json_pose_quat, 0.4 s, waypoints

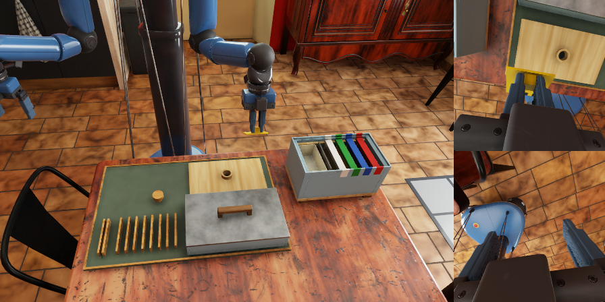R 364 -376 202, 0 0 -100, 0 -100 0, 94. L 342 401 195, 21 4 -98, 20 -98 1, 17. Base. Camera 1110 353 843, -71 -4 -70, -8 100 2
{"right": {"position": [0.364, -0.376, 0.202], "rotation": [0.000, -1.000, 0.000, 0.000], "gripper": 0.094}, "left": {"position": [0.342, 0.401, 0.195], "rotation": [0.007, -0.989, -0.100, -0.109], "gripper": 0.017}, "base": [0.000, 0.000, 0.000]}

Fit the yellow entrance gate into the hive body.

{"left": {"position": [0.295, 0.545, 0.186], "rotation": [0.031, -0.938, -0.094, -0.331], "gripper": 0.000}, "base": [0.000, 0.000, 0.001]}
